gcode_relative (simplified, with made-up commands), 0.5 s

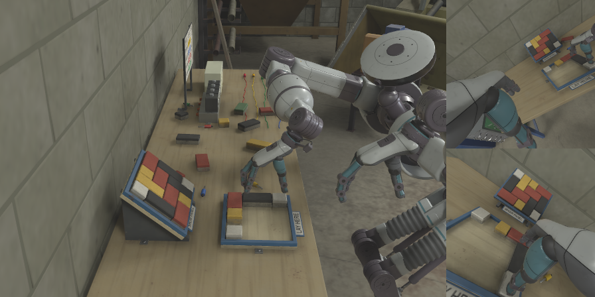R 629 240 85, 1 0 -100, 100 -5 1, 103, tips 21 -4 154, 31 120 157, 6 120 156. L 414 624 290, 0 0 -100, -100 0 0, 119, tips 21 14 152, 30 -130 154, 6 -130 154. Base. Camera 791 1681 914, -1 -90 -43, -100 1 0

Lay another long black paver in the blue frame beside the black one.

T1 G91 G1 X54.3 Y-101.7 Z0.5 A0.1 B-0.1 C-0.9 S116.1
